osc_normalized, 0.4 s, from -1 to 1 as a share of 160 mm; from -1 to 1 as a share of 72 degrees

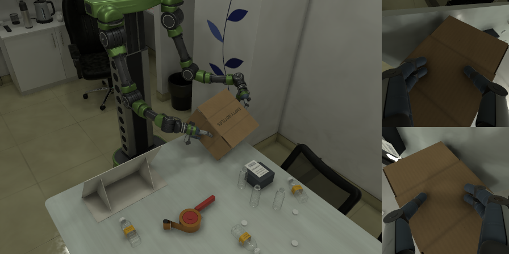R 673 -55 925, 23 74 -64, -86 -15 -48, 72, tips 0 -46 146, 12 44 147, -12 44 147. L 651 270 924, 33 -67 -66, 88 -2 47, 72, tips 0 45 145, 12 -44 147, -12 -43 147. Base. Camera 1639 -1123 2131, -56 55 -62, 69 72 2

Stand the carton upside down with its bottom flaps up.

[-0.097, -0.025, 0.081, -0.019, 0.212, 0.011, -0.17, 0.000, -0.007, -0.001, 0.000, 0.000, 0.000, 0.000, 0.000, 0.000, -0.117, -0.019, 0.084, -0.014, 0.208, 0.016, -0.24, 0.000, 0.000, 0.000, 0.000, 0.000, 0.000, 0.000, 0.000, 0.000, 0.000, 0.000, 0.000]
